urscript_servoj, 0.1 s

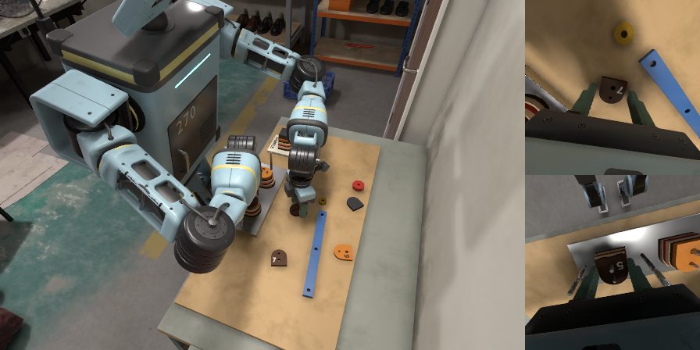R joints 84 24 -104 127 -114 83 -73, 254 -62 80, -1 0 -100, 1 100 0, 49. L joints 81 11 -99 88 72 -77 -60, 402 -2 35, 0 0 -100, 63 -77 0, 55. Torso joints 508. Base. Camera 546 -603 840, -27 62 -73, 93 37 -4
servoj([1.4686, 0.4172, -1.8151, 2.2207, -1.9845, 1.4506, -1.2752]) # right
rq_move(142) # right
servoj([1.4202, 0.1944, -1.7277, 1.5444, 1.2531, -1.3523, -1.0437]) # left
rq_move(127) # left
set_torso([0.508])
set_base([0.000, 0.000, 0.0000])

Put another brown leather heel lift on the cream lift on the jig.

servoj([1.4586, 0.4172, -1.8245, 2.2108, -2.0005, 1.4416, -1.2799]) # right
rq_move(163) # right
servoj([1.4036, 0.1898, -1.7361, 1.5260, 1.2391, -1.3362, -1.0511]) # left
